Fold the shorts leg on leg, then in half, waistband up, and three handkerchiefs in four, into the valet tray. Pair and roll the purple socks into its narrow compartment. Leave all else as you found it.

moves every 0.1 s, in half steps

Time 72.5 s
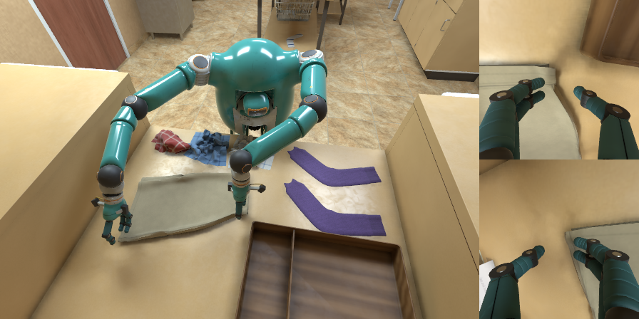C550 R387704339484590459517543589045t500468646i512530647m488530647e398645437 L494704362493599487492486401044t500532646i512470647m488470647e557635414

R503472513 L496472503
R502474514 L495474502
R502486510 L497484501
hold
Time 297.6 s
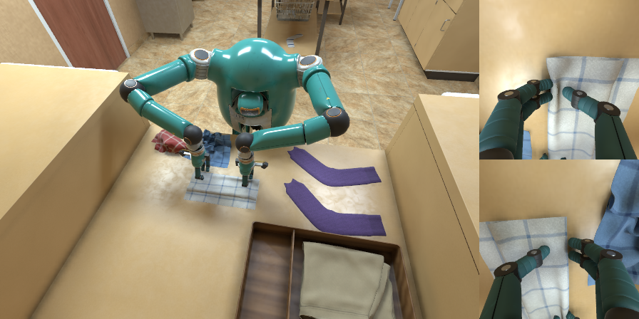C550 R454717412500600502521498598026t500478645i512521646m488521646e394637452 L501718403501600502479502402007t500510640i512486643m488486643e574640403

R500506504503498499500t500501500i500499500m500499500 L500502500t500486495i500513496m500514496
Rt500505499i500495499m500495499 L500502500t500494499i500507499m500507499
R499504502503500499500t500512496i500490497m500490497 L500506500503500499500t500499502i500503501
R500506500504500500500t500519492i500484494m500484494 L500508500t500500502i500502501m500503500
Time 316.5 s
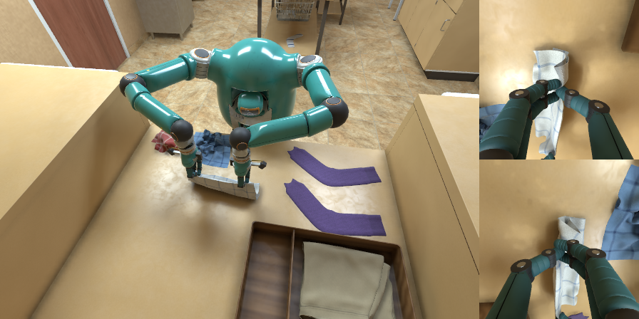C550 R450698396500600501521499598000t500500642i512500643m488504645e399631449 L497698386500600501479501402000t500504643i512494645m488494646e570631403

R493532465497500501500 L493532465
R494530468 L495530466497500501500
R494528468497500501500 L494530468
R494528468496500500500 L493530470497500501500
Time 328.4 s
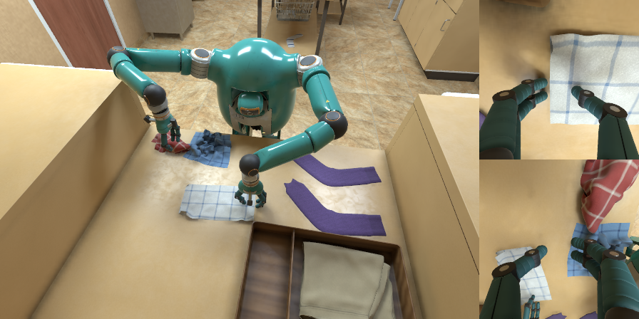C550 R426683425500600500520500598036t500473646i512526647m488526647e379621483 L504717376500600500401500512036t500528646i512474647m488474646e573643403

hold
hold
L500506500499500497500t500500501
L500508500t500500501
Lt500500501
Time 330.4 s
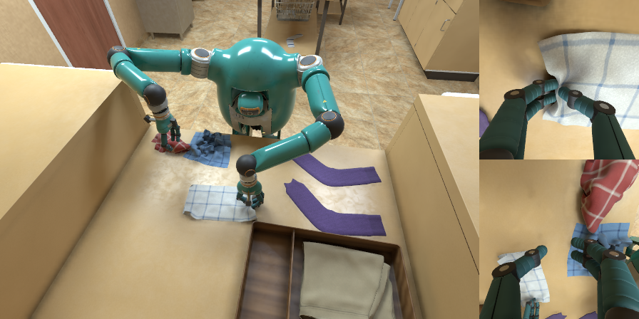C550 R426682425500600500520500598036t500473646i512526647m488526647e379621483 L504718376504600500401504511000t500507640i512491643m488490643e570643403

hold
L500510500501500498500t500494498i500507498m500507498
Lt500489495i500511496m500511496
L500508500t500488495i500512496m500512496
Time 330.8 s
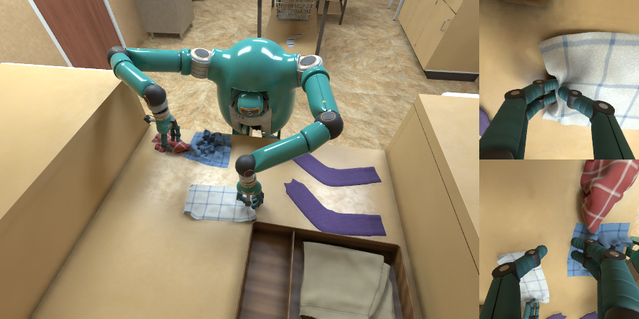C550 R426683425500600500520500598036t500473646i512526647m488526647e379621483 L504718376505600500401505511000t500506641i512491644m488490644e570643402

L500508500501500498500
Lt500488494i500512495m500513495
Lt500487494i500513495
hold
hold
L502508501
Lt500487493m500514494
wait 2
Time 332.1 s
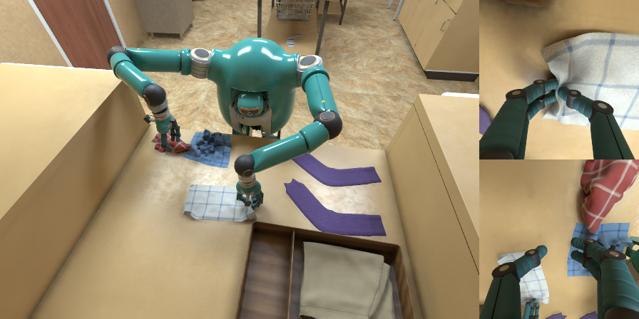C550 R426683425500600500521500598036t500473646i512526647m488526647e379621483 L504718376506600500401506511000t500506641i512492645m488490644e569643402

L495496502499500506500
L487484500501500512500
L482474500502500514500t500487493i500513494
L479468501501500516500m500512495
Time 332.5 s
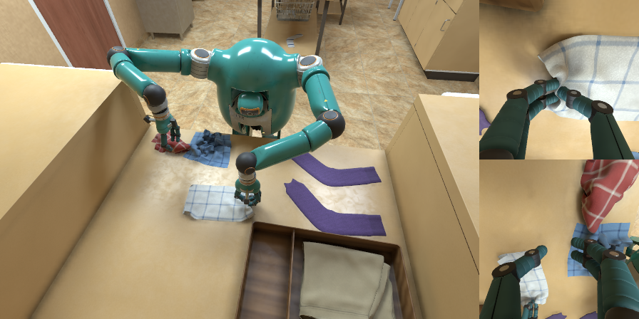C550 R426682425500600500521500598036t500473646i512526647m488526647e379621483 L501714376498600500401498511000t500506641i512493644m488493644e571642402

L477468502501500512500t500486493
L474468503500500509500
L470464503499500506500
L470462503499500506500i500513494m500513494
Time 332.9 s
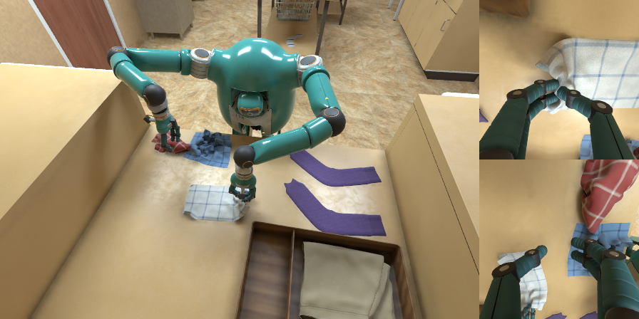C550 R426682425500600500521500598036t500473646i512526647m488526647e379621483 L495706376492600500401492511000t500506642i512493645m488493644e570640402

L470460503
L469460504498500504500i500514494
L465460502497500505500
L464464504499500506500
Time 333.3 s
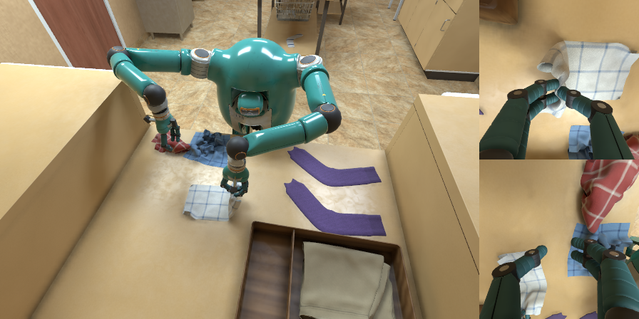C550 R426682425500600500521500598036t500473646i512526647m488526647e379621483 L488697377488599499401489511000t500506642i512493645m488493644e566636403

L464468504499500506500t500485492
L462472503499500506500
L462480503499500506500
L462488503499500506500
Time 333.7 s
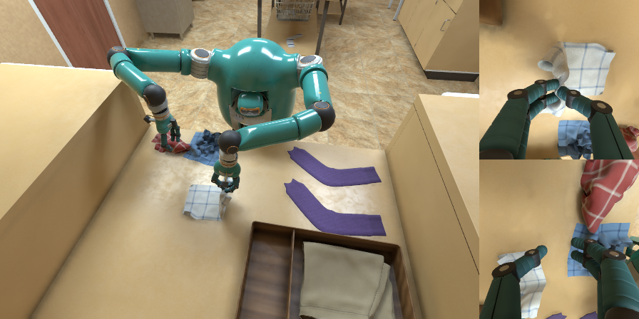C550 R426683425500600500521500598036t500473646i512526647m488526647e379621483 L480692378484599498402484511000t500506642i512493645m488493644e561634403

L463498502499498506500
L462508503499500506500
L462520503499500506500
L462530503498500508500
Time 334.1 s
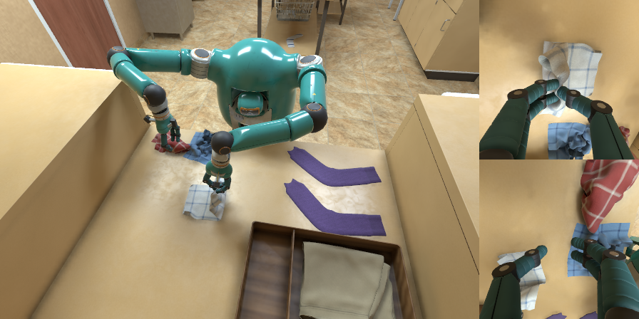C550 R426683425500600500521500598036t500473646i512526647m488526647e379621483 L473693378480598498403480511000t500506642i512493645m488493644e556635404

L462534503498500508500
L465532502497500505500
L467530503498500504500
L468528502500500504500
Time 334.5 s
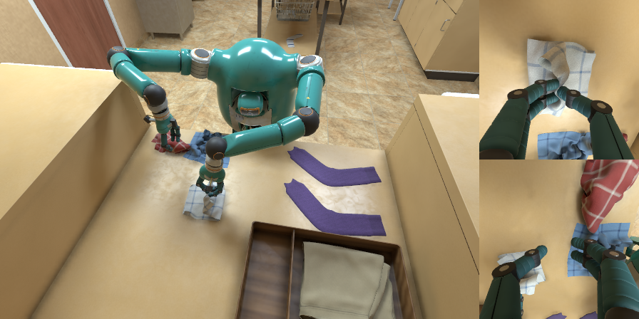C550 R426683425500600500520500598036t500473646i512526647m488526647e379621483 L465700379476597496403477511000t500506642i512493645m488493644e550640405

L470528501500500504500
L472528502498500504500
L477528502498500504500
L479526501
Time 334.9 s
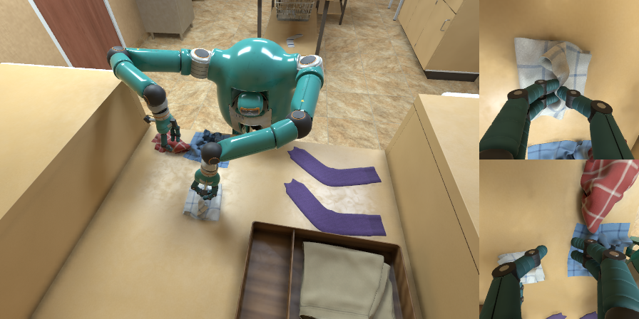C550 R426683425500600500521500598036t500473646i512526647m488526647e379621483 L458707379473596496404474511000t500506642i512493645m488493644e545644406

L486516502
hold
hold
hold
L500502500
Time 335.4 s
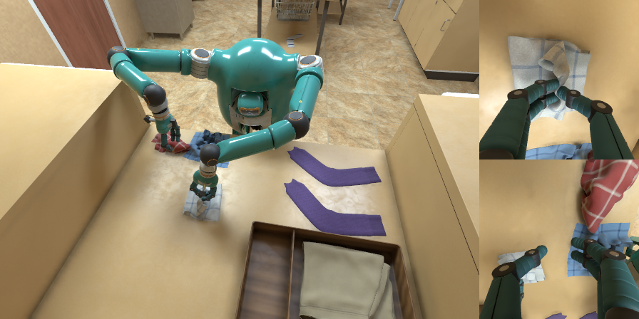C550 R426683425500600500520500598036t500473646i512526647m488526647e379621483 L457708380473596496404474511000t500506642i512493645m488493644e544645406

L496508500
L488516501
L483520503
L483518503
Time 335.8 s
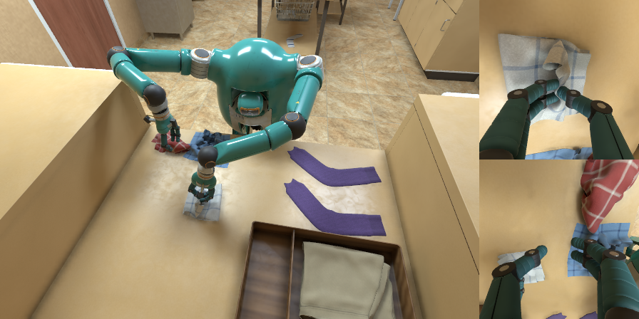C550 R426683425500600500521500598036t500473646i512526647m488526647e379621483 L455711380473596496404473511000t500506642i512493645m488493644e541647407

L481514502
L479512501
L476510503t500491496i500509496m500508497
L474506503t500502501i500499500m500499500
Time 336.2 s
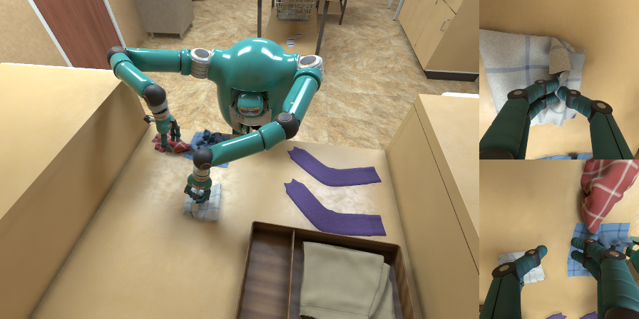C550 R426683425500600500521500598036t500473646i512526647m488526647e379621483 L450714380473596496404474511000t500506642i512493645m488492645e536649410

L471502503t500514503i500488501m500489502
L471498503t500511503i500492502m500492502
L469498504498500504500t500515502i500487501m500487501
L469498504496500507500t500506501i500495501m500495501
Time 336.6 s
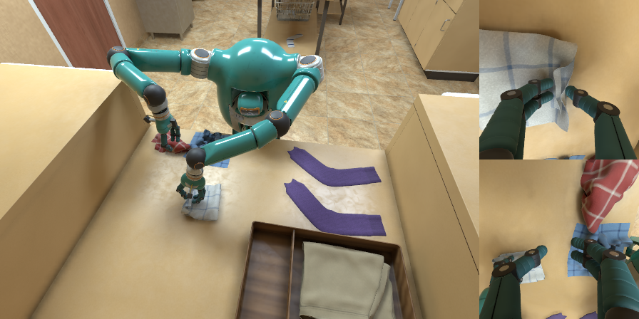C550 R426683425500600500521500598036t500473646i512526647m488526647e379621483 L443714381471596495405472511021t500520645i512482647m488482646e529649413

L466500505494500508500t500507500i500493500m500493500
L466500505494498508500t500503500
L471500503493498510500t500504500i500495500m500495500
L481498502494498508500
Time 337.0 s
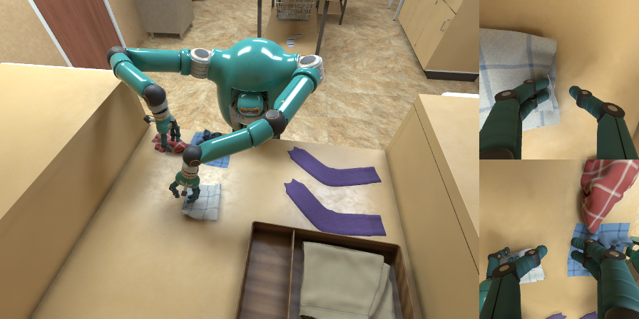C550 R426683425500600500521500598036t500473646i512526647m488526647e379621483 L437713382466594491406467512030t500524645i512477647m488477647e526650415

L493496501
L497492501500500500500t500501500
L500486500501500498500
L501480503500500496500
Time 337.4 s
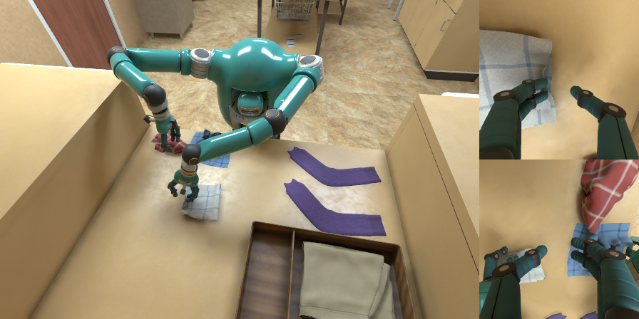C550 R426683425500600500520500598036t500473646i512526647m488526647e379621483 L436711382466593490406467512034t500526646i512475647m488475647e526649415

L505474503500500496500
L506472501502500496500t500501500i500499500m500499500
L509470500502500496500
L511468501502500496500
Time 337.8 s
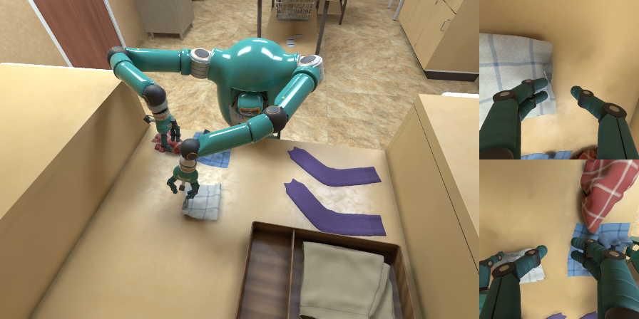C550 R426683425500600500521500598036t500473646i512526647m488526647e379621483 L438705382468594491405470511035t500527646i512474647m488474647e526645414

L513468502502500496500
L513472502
L508482502501502498500
hold
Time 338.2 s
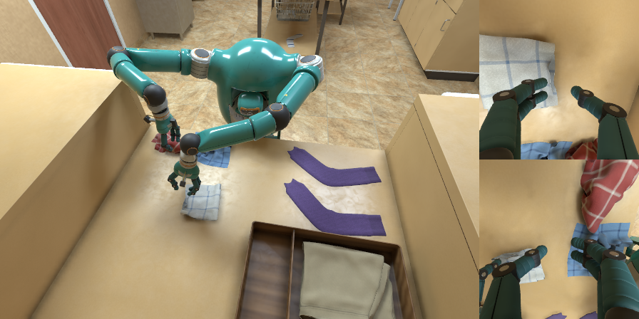C550 R426683425500600500521500598036t500473646i512526647m488526647e379621483 L440700383470595492405471512036t500527646i512474647m488474647e528641413

hold
L500500500
L504500500t500502500i500498500m500498500
L522500496501498494500
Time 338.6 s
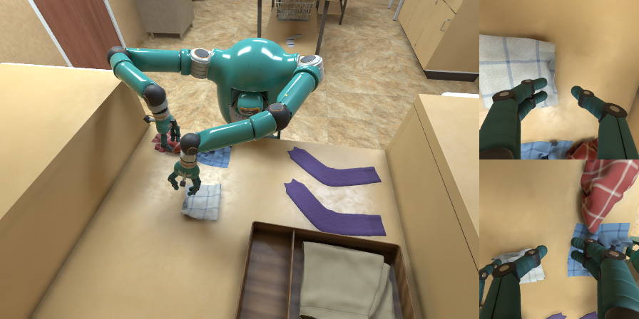C550 R426683425500600500521500598036t500473646i512526647m488526647e379621483 L440700383470595492405471512036t500528646i512474647m488474647e528641413

L545502491505498487500t500504500i500496500m500496500
L557502489506500483500
L560504488506500483500t500503500i500497500m500496500
L559506490507500481500t500503500i500497500m500496500
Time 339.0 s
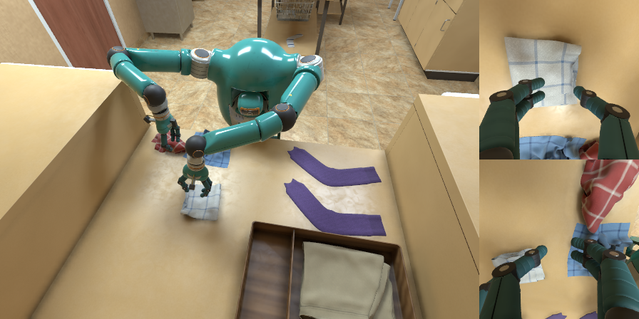C550 R426683425500600500520500598036t500473646i512526647m488526647e379621483 L453701380482598495402483510045t500532646i512470647m488469647e533640411

L556510490507500481500t500503500i500496500m500496500
L553516489506498483500t500504500i500496500m500497500
L550524490505500487500i500496500m500497500
L545534491504500488500t500503500m500497500
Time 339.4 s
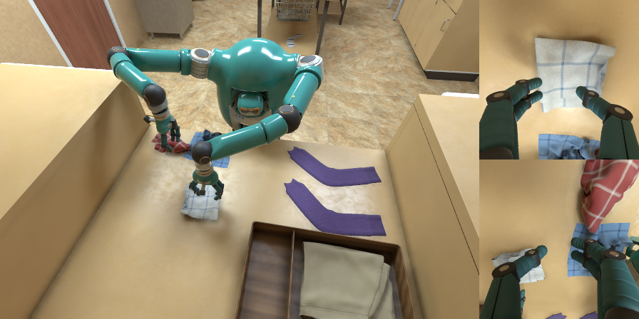C550 R426683425500600500521500598036t500473646i512526647m488526647e379621483 L463704379492600499401492510052t500535646i512466647m488466647e536641409

L537538494503500490500
L520526497
hold
hold
hold
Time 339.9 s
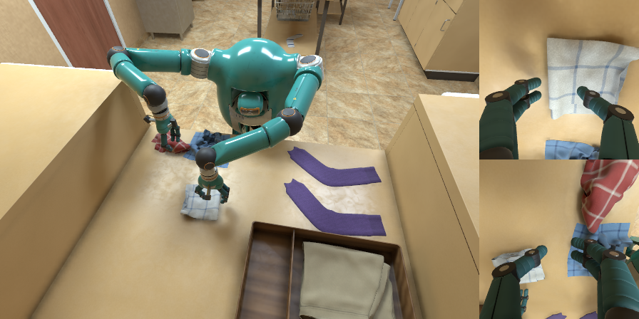C550 R426683425500600500521500598036t500473646i512526647m488526647e379621483 L468709378496600500401496510055t500537646i512465647m488464647e538643408

L500508500
L499518497
L500524496499500497500
L499524497
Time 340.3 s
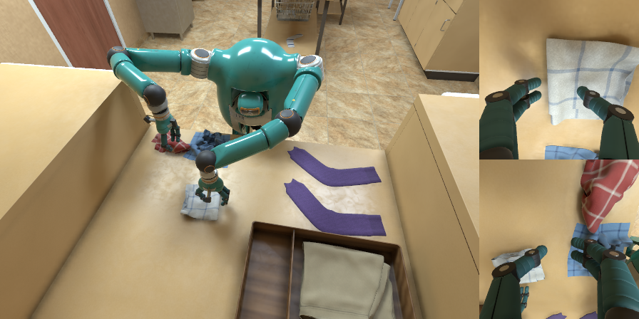C550 R426683425500600500521500598036t500473646i512526647m488526647e379621483 L468713377498600500401498510055t500537646i512465647m488464647e537645409

L499522497
L499520497
L499512497
hold
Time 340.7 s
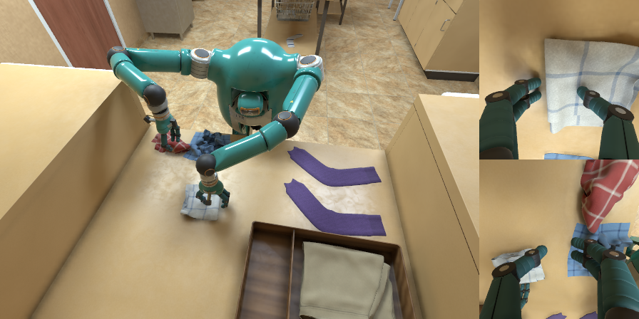C550 R426683425500600500520500598036t500473646i512526647m488526647e379621483 L468716377498600500400498510055t500537646i512465647m488464647e536647409

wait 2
L500502500
L500504500
L500508500
L500510500
hold
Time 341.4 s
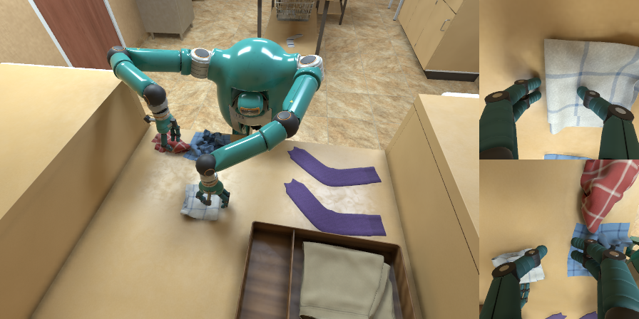C550 R426682425500600500521500598036t500473646i512526647m488526647e379621483 L468717377498600500400498510055t500537646i512464647m488464646e536647410

L500508500i500499500
hold
hold
L500506500
hold
Lt500501500
hold
Li500499500
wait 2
Lt500498500i500501500m500502500
Lt500492499i500506500m500506500
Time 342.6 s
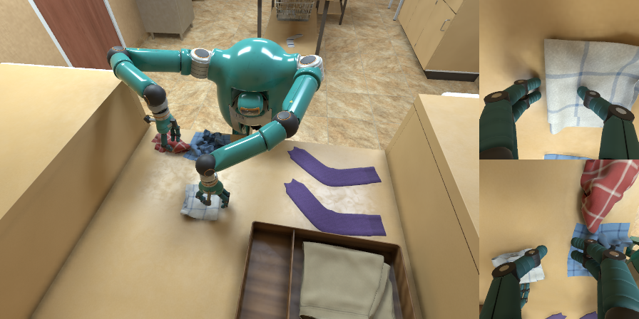C550 R426683425500600500520500598036t500473646i512526647m488526647e379621483 L468717377498600500400498510055t500537645i512464646m488464646e535647410

Lt500486498i500510499m500510499
L500506500501500498500t500479495i500517497m500517497
Lt500480494i500517496m500518496
Lt500485495i500514497m500515497
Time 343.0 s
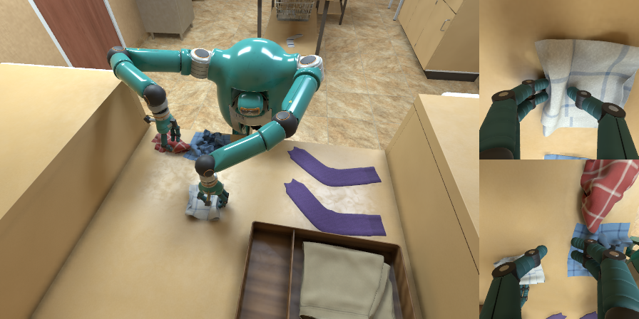C550 R426683425500600500521500598036t500473646i512526647m488526647e379621483 L468717377499600500400499510021t500517641i512479644m488478644e535648410

L500504500t500494499i500508499m500508499
L500504500t500501502i500502501m500503501
L500506500t500504504i500499502m500499502
L500508500t500507504i500495503m500495503
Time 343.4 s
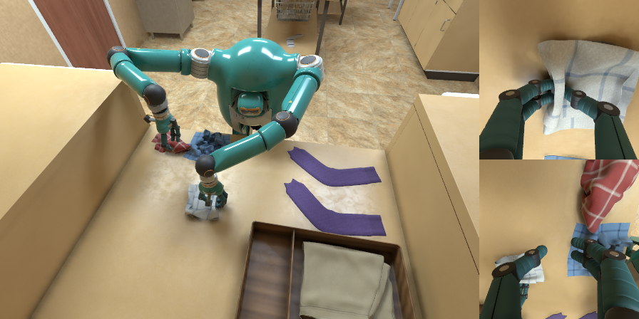C550 R426682425500600500521500598036t500473646i512526647m488526647e379621483 L468718377499600500400499510009t500512641i512486644m488485644e535648410

L500510500501500498500t500510504i500493503m500494503
Lt500511504i500493503m500493503
Lt500509504i500495502m500495502
L502510501499500497500t500508504i500495502m500495502
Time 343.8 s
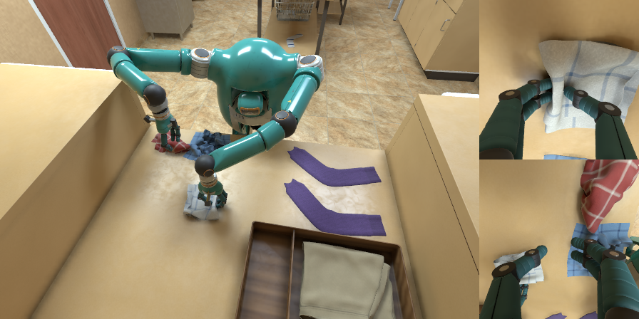C550 R426683425500600500521500598036t500473646i512526647m488526647e379621483 L468717377499600500400499510015t500516643i512483645m488483645e534648410

L502510501t500503502i500499501m500499501
L500508500t500495499i500506499m500506499
Lt500487495i500513496m500513496
L500508500501500498500t500482492i500516494m500516494
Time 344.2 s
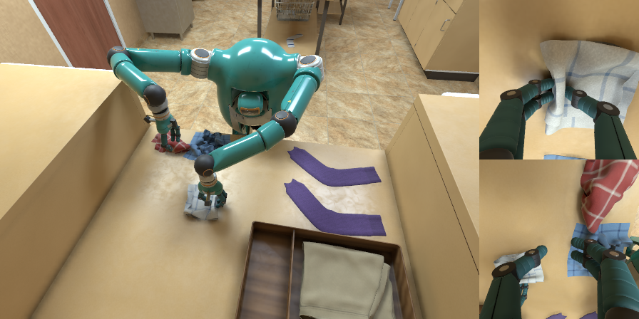C550 R426683425500600500521500598036t500473646i512526647m488526647e379621483 L468717377500600500400500510007t500512642i512487645m488487645e534648410

L502504501t500485494i500514495m500514495
L501504503501500498500t500488495
Li500511496m500511496
L500506500t500489496
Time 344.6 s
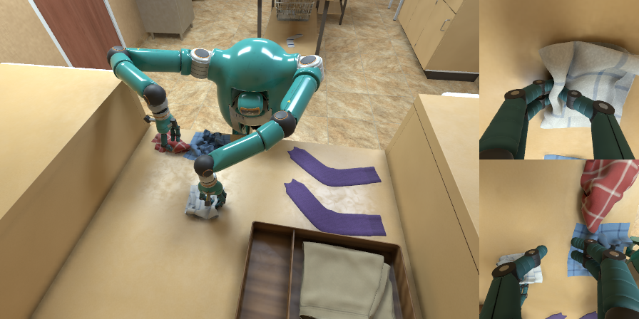C550 R426682425500600500521500598036t500473646i512526647m488526647e379621483 L468718377501600500400501510000t500506640i512491644m488491644e533648411

L500508500i500512495m500512495
L500508500499500497500t500489495
Lt500489495i500513495m500513495
hold
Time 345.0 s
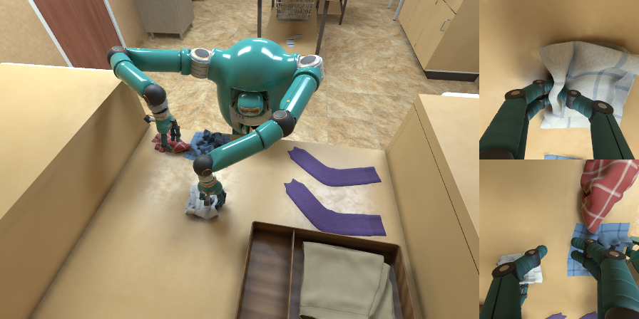C550 R426682425500600500521500598036t500473646i512526647m488526647e379621483 L468718377502600500400502510000t500505641i512491644m488491644e533648411

hold
Lt500488494
Lm500513494
hold
hold
L500506500
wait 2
L498498499
L496486500502500501500
L493476501501500503500i500513494
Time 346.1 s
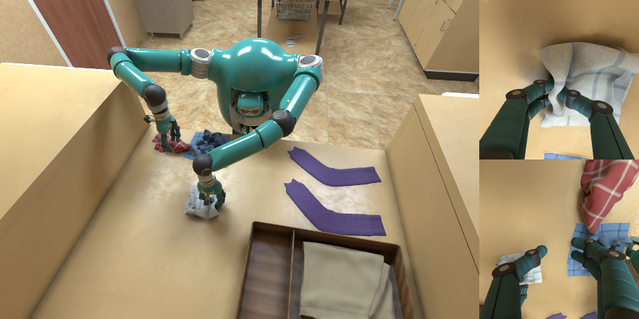C550 R426683425500600500521500598036t500473646i512526647m488526647e379621483 L468717377502600500400502510000t500505641i512492645m488492644e532647411

L494470499t500488494i500513494m500513494
L495470502
L495472502502500501500
L494474499
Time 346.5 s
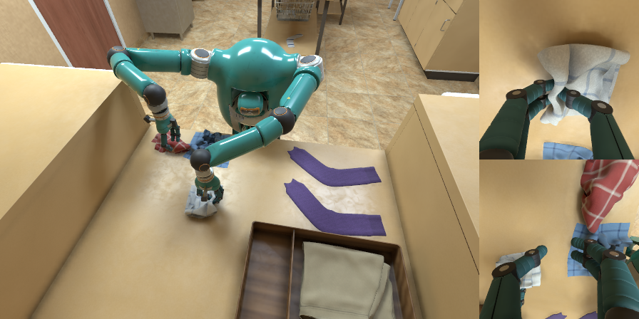C550 R426682425500600500521500598036t500473646i512526647m488526647e379621483 L466710377500600500400500510000t500505641i512492645m488492644e532644411

L496476500499500502500
L496486503
hold
hold
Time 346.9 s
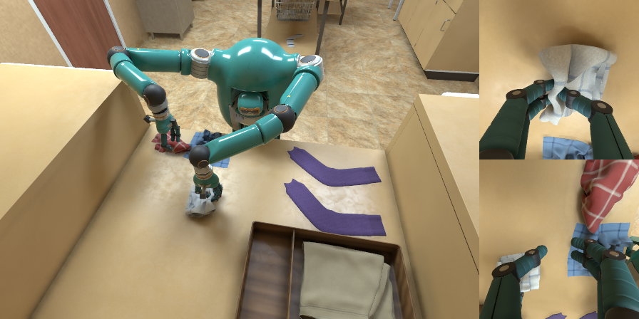C550 R426683425500600500521500598036t500473646i512526647m488526647e379621483 L465707377500600500400500510000t500505641i512492645m488492644e532642411

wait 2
L500502500
L503514499
L507526499501500498500
L507534499
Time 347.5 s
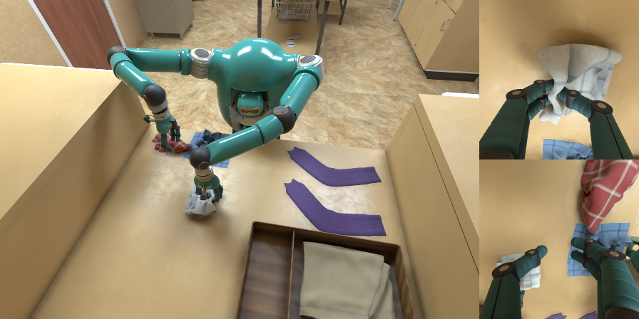C550 R426683425500600500521500598036t500473646i512526647m488526647e379621483 L466709377500600500400500510000t500505641i512492645m488492644e532643411

L504534497499500497500
L499532497
L497530501
L496520503
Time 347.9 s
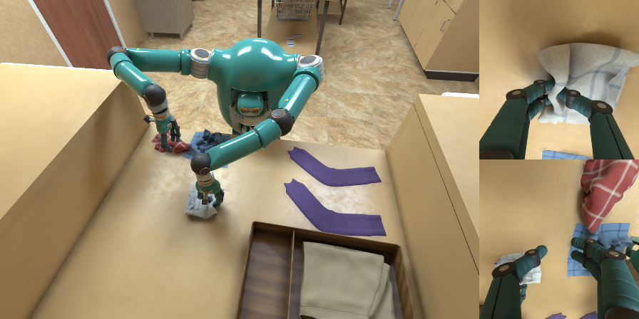C550 R426683425500600500521500598036t500473646i512526647m488526647e379621483 L466716377501600500400501510000t500505641i512492645m488492644e531647412

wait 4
L501502498
L500504500
L500504500
Lt500488494
hold
L500504500
Li500514494
hold
hold
Lt500490495i500512495m500512495
L497506501t500498499i500505498m500505498
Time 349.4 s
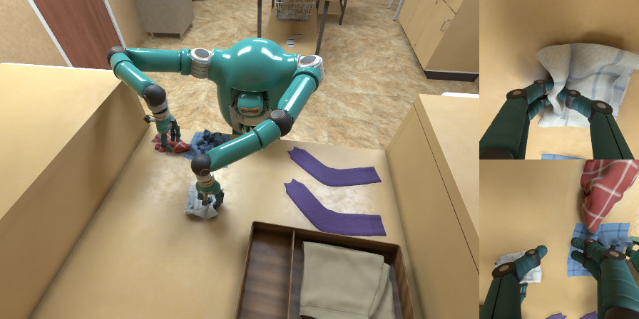C550 R426683425500600500521500598036t500473646i512526647m488526647e379621483 L466717377501600500400501510000t500505641i512492645m488492644e531648412

L495506502t500510503i500494501m500494501
L493504501t500513505i500491502m500491502
L493504501t500517505i500487502m500487502
L493504501502500501500t500516504i500488502m500492502
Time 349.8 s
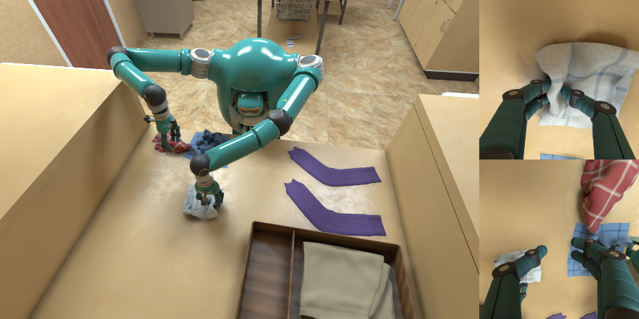C550 R426683425500600500520500598036t500473646i512526647m488526647e379621483 L465717377501600500400501509011t500512643i512484646m488484646e529648413

L492504503t500518503m500493500
L492506503t500516503i500497500
L493506501t500517502i500497500m500495500
L493508501500502500500t500514502
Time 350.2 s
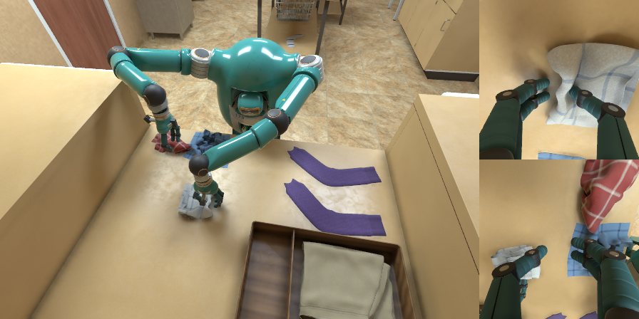C550 R426683425500600500521500598036t500473646i512526647m488526647e379621483 L464717377501600500400500509031t500526645i512477647m488478646e528648414

L492508503t500515501i500495499m500495500
L492508503500500500500i500496500
L492506503t500512501i500495500m500495500
L492504503502500501500
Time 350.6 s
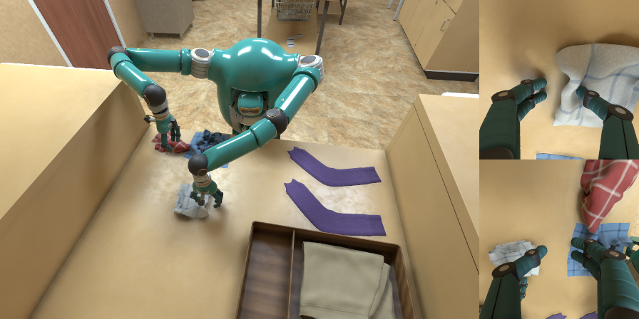C550 R426683425500600500521500598036t500473646i512526647m488526647e379621483 L462717377499600500400499510047t500536645i512473647m488473646e527648414

L492504503t500508500i500495500m500495500
L495504502500500500500t500505500
L495504502t500505500i500494500m500495500
L495502502t500502500i500494500
